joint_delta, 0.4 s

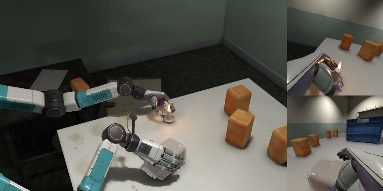R joints 53 32 -41 101 -2 -86 113, 704 -226 70, 68 19 -71, 40 -91 14, 93, tips 15 -18 118, 21 112 114, 4 113 119, -12 113 115, -28 109 93. L joints 65 2 -21 51 32 -47 49, 823 15 45, 26 -72 -64, -94 -34 0, 43, tips 15 -19 122, 24 -76 123, 7 -77 123, -9 -31 78, -18 -32 71. Torso joints 278. Camera 330 -953 932, 30 75 -59, 92 -38 -2

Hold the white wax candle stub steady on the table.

Rt500500500i500499500m500500500r500501500l500501501 L500500500500500500500475t500487500i500514499m500514500r500500500l501500500
